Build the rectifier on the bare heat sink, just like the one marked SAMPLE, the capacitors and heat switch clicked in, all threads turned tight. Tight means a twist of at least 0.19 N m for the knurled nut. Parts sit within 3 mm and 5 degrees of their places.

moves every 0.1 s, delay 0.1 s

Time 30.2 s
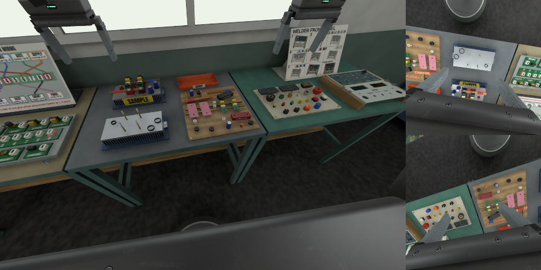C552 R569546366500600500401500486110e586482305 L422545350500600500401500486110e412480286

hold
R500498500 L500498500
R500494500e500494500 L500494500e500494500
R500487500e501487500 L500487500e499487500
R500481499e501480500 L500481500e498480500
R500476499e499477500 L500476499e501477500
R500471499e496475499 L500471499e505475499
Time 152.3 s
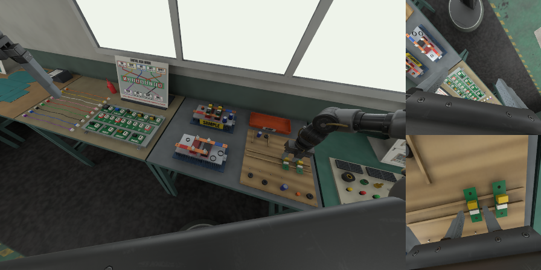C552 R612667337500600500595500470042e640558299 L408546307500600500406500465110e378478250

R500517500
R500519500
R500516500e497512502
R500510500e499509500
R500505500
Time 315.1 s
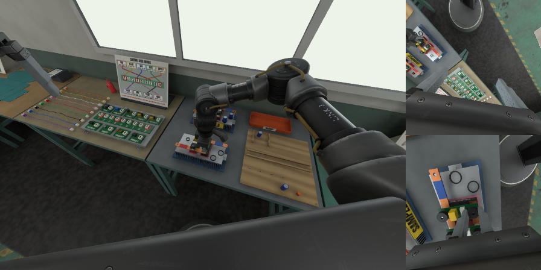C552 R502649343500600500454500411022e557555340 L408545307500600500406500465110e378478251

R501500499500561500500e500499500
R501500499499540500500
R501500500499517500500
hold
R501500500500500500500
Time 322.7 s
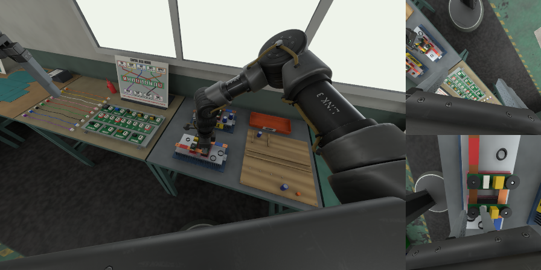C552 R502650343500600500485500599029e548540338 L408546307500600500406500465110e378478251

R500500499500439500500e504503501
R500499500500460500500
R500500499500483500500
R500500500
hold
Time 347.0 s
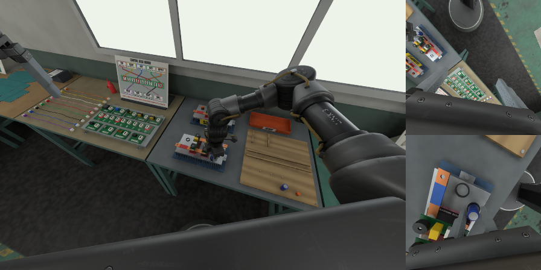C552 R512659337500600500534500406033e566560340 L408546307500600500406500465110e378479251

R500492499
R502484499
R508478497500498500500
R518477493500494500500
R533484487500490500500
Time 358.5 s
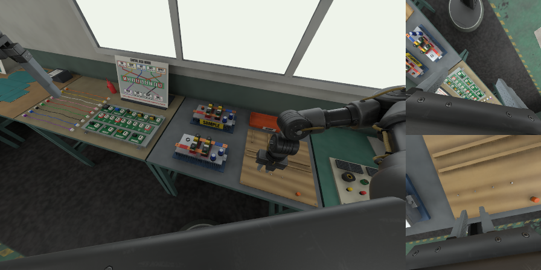C552 R575659316500600500595500469027e631561310 L408546307500600500406500465110e377479251

R549512472
R549512472
R549512473
R547513474
R540512478
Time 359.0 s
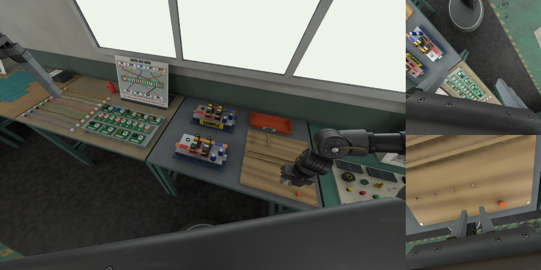C552 R600665302500600500595500469027e649561283 L408546307500600500406500465110e377479251

R532511482
R521509489
R512508493
R505504498
hold
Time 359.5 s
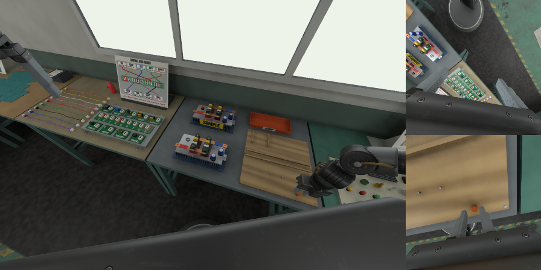C552 R612670295500600500595500469027e653560272 L408546307500600500406500465110e377479251

hold
hold
R499504500
R499509500
R500511500
R501510500
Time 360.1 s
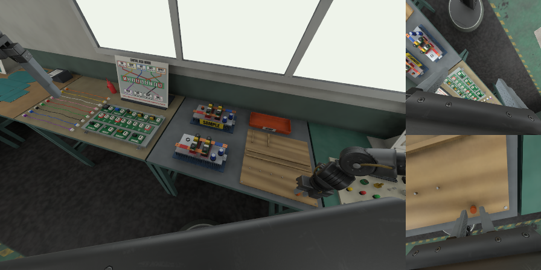C552 R612672295500600500595500469027e653561274 L408546307500600500406500465110e378479251

R500507500
hold
hold
R500500500
R500500500500500500473
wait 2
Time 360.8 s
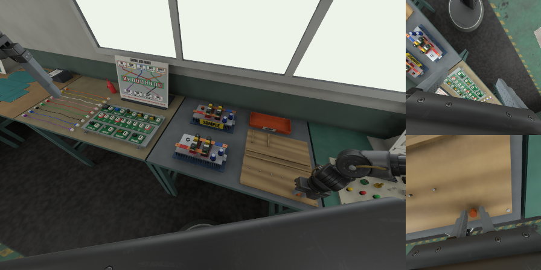C552 R612675295500600500595500469027e652562275 L408546307500600500406500465110e378479251

hold
hold
hold
R499496501
R497491502
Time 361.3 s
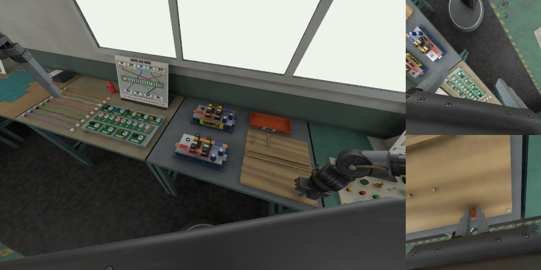C552 R612674295500600500595500469014e652561275 L408546307500600500406500465110e378479251

R489484506
R476478512
R463476519
R455479525
R450483528
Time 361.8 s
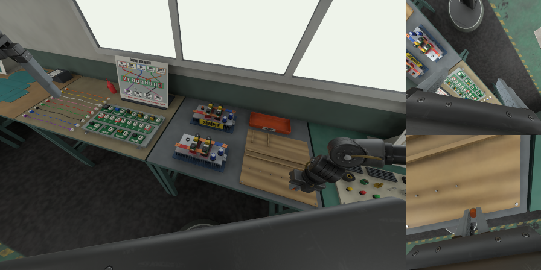C552 R599664302500600500595500469014e648562286 L408546307500600500406500465110e377479251

R448486528
R447488528
R447488527
R447488527e452497552
R446487528e450493548
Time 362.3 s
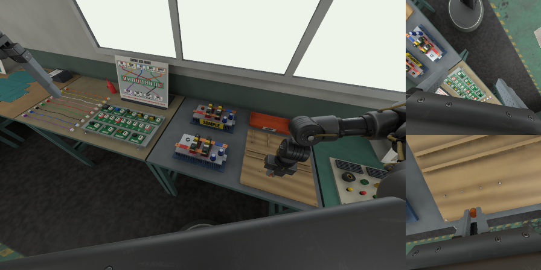C552 R573658316500600500595500469014e627563314 L408546307500600500406500465110e377479251

R448488528e450493541
R447488528e448490537
R447488528e446483534
R448487528e446481529
R448487528e448486523
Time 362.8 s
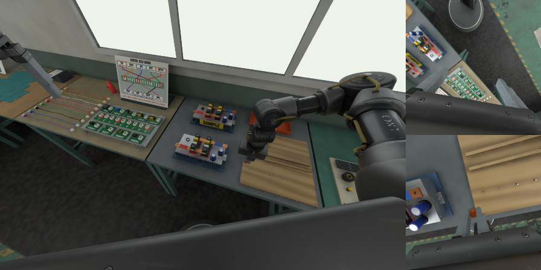C552 R547652330500600500595499469014e601557332 L408546307500600500406500465110e378479251

R447487528e448489519
R447487528
R448488528
R447488528
R448488528e448487507
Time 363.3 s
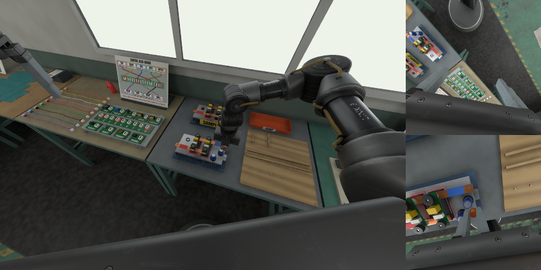C552 R520646344500600499595499469014e575552339 L408546307500600500406500465110e378479251

R448488528e444482503
R448487528e445485500
R447487528e443491496
R448490527
R449494527
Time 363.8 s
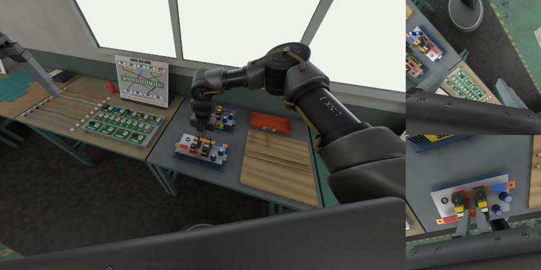C552 R494639358500600499595499469014e546546338 L408546307500600500406500465110e378478251

R452500526
R462511521
R476525513
R489536506
R498541502
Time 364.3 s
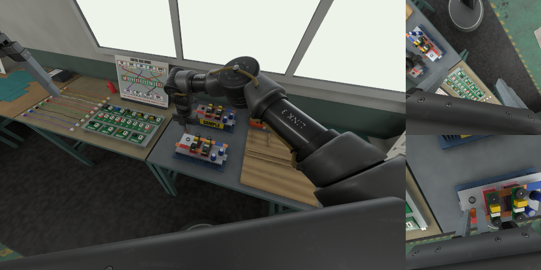C552 R478647367500600499595500469014e522555331 L408546307500600500406500465110e378478251

R502536501
R502526500
R500514500501500500500
hold
hold
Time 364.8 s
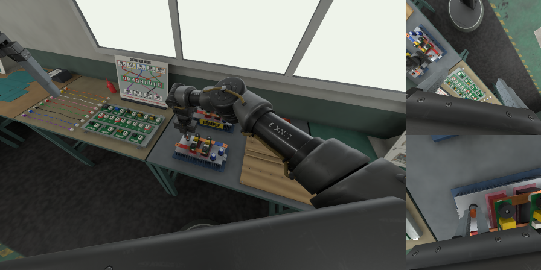C552 R478658367500600500595500469014e519564328 L408546307500600500406500465110e378478251

hold
hold
R501500500
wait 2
R500501500
R501503501
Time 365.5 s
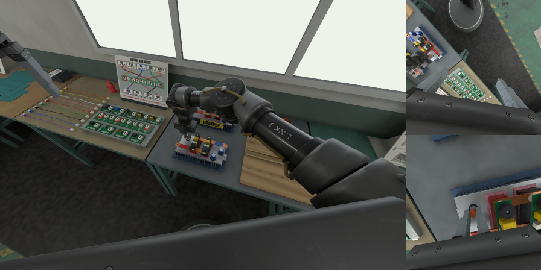C552 R478658367500600500595500469014e519564329 L408546307500600500406500465110e378478251

R501506500
R500507500
R500507500
R500507500
R500507500
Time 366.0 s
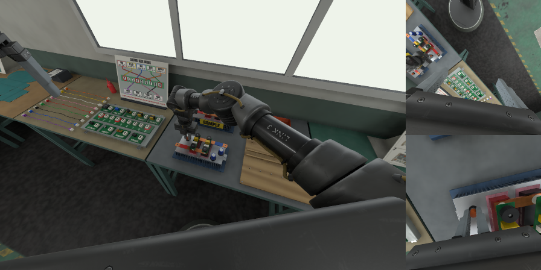C552 R478661367500600500595500469014e518566328 L408546307500600500406500465110e378478251

R500508500
R500509500
R500510500
hold
hold
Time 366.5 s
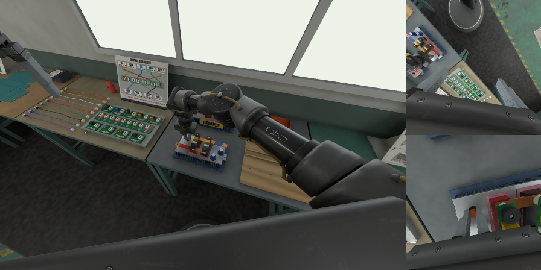C552 R478661368500600500595500469014e517567328 L408546307500600500406500465110e378479252

hold
hold
R501505500
R500502500
R500499500
R500497500
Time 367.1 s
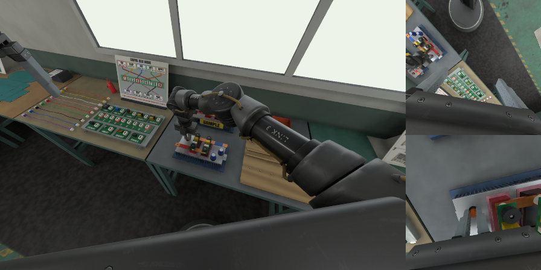C552 R478661367500600500595500469014e518566327 L408546307500600500406500465110e378478251

hold
hold
hold
R500499499
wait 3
R500500500
hold
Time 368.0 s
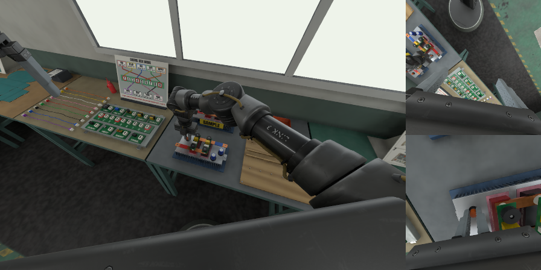C552 R478661367500600500595500469014e518566327 L408546307500600500406500465110e378478251

hold
hold
R500500500500500500510
hold
hold
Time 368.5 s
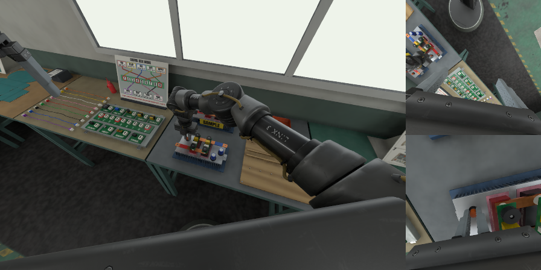C552 R478661367500600500595500469024e518566328 L408546307500600500406500465110e378478251

hold
R501498499
R501490499
R501481500
R503472500
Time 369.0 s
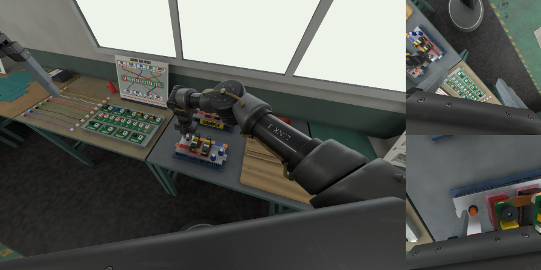C552 R478657367500600500595500469024e520563329 L408546307500600500406500465110e378478251

R506467498
R511459495
R518456491499500500540
R528457487499500500540
R535462484499500500540e547463512
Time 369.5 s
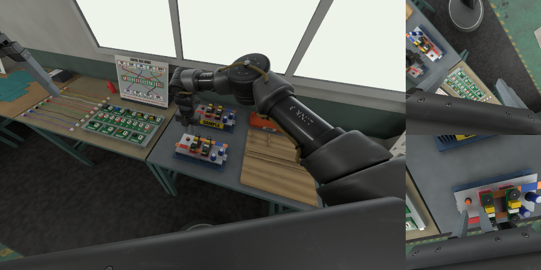C552 R485638364500600500595500469025e535548336 L408546307500600500406500465110e378478251

R540470482500500500540e550465509
R540479481499500500540e548475506
R532488484e537488504
R521494489e522492501
R510498495e509495500
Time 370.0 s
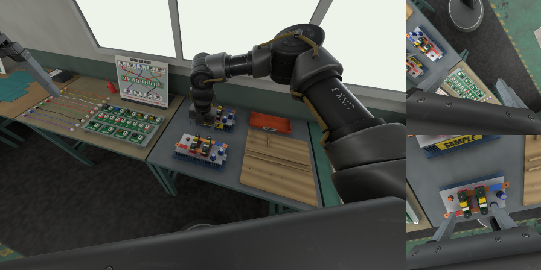C552 R501628357500600500595501469079e554537339 L408546307500600500406500465110e377479251

Re503500500
hold
hold
hold
hold
